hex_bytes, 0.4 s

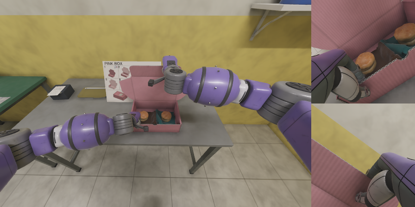R 53 264 508, 2 73 69, 1 -69 73, 0, tips 15 35 124, 20 50 125, 4 51 123, -13 51 122. L -100 514 335, 1 100 5, -2 5 -100, 0, tips 15 -40 124, 21 -52 124, 4 -52 126, -12 -52 122. Base. Head 0 45. Camera 580, 0 71 71, 100 0 0

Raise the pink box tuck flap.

7FC7007DC48080E819FFF800800800800800800800800800800800800800800800800800800FFF800800800800800800800800800800800800800800800800800
